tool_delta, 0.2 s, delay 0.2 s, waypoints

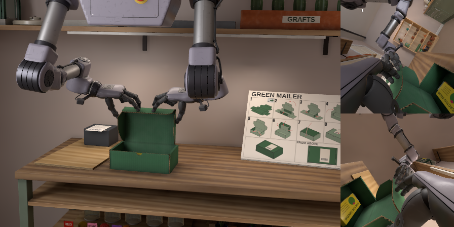R -9 295 1632, -41 79 45, -88 -48 3, 81, tips 16 -1 125, 25 95 126, 5 94 125, -11 40 66, -27 37 60. L -155 294 1665, 57 79 24, -81 48 34, 79, tips 15 2 125, 25 -93 126, 5 -91 125, -12 -41 61, -27 -39 55. Base. Camera 495, 0 18 98, 100 -2 0

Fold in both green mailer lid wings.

R499501501500500500484t499506500i500500500m500500500r500500500l500500499 L500501500499500500499t500499500i500500500m500499500r500501503l500501502 B500499500
